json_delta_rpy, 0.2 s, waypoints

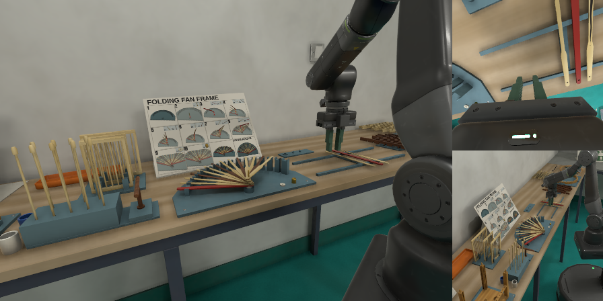R 342 -314 64, 0 0 -100, -60 -80 0, 21. Base. Camera 97 425 266, 70 -67 -27, -70 -71 -6

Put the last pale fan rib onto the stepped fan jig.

{"arm": {"position": {"x": -19.3, "y": -45.9, "z": -13.3}, "rotation": {"roll": -0.4, "pitch": 0.0, "yaw": 6.8}}}
